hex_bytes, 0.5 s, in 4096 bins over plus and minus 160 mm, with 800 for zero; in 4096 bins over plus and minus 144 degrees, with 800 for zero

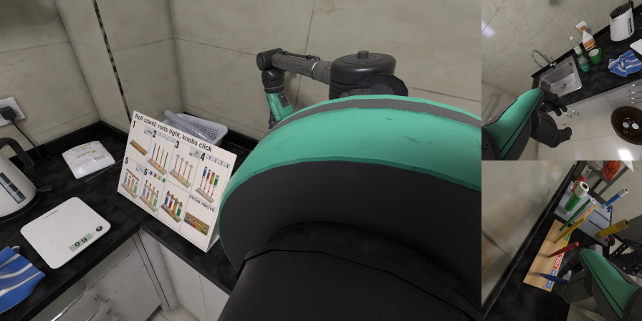R 124 411 683, -24 94 24, 68 34 -65, 4, tips 14 34 124, 16 60 126, 7 45 63, -10 43 56, -22 42 51. L -470 252 -184, 1 100 -1, 95 -1 -32, 30, tips 15 -24 125, 24 -69 126, 6 -69 126, -10 -41 66, -21 -39 59. Base. Head -63 38. Camera 1433, 2 63 78, 100 -2 0

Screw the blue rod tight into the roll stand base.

80B8048018047AE725EED7DA7618277E78AD831800800800800800800800800800800800800800800800B08800800800800800800800800800800800800800800800800800800800800
